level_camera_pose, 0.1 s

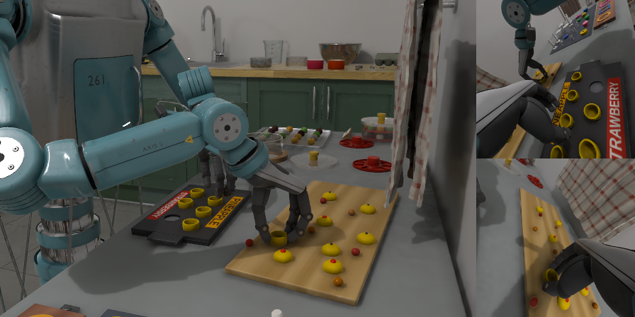R 66 315 660, 0 100 0, 94 0 34, 24, tips 16 24 125, 21 64 126, 4 63 126. L -50 294 832, 0 100 0, -50 0 87, 47, tips 15 -16 125, 21 -78 126, 4 -77 126. Base. Camera 346, 0 27 96, 100 1 0
R517579415500600500594500534024t500500500i500500500m500500500 L487573458500600500450500587047t500500500i500500500m500500500 B500500500

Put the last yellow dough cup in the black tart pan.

R517579415500600500594500534021t500503499m500500499 L487573458500600500450500587048
